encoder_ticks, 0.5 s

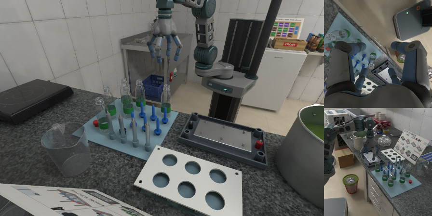R joints 26 -23 11 73 -3 96 -113, 576 -89 274, -1 0 -100, -38 92 0, 95, tips 0 -55 157, 58 0 158, 0 58 158, -58 0 158. Torso joints 541. Base. Camera 1148 438 484, -61 -57 -55, -69 72 1
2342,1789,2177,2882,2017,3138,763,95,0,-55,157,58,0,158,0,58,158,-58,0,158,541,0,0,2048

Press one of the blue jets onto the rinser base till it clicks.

2325,1787,2214,2847,2050,3131,726,52,0,-32,157,36,0,158,0,36,158,-36,0,158,541,0,0,2048
